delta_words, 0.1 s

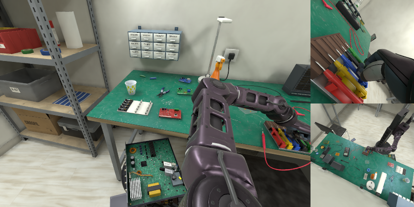R 552 422 359, 23 95 -22, 95 -26 -14, 0, tips 25 51 88, 18 36 54, 5 34 54, -8 32 50, -18 31 46. Base. Head -54 36. Camera 446, 0 57 83, 100 -1 0

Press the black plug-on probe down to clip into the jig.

R right 6 down 15 near 1 tipnear 1 cw 1 tipleft 1t506498502i500500500m500500500r500499501l500500500 B499500499
